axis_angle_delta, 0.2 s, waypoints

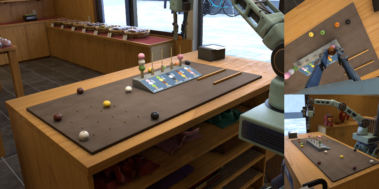R 690 -197 207, 14 -3 -99, -22 -98 0, 28. Base. Camera -357 881 468, 73 -58 -35, -63 -77 -5

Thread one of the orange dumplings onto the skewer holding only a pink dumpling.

position: -0.3 0.0 -0.6; rotation: 0.36 -0.93 0.06 0.1; gripper: 2.2
base: 0.0 0.0 0.0
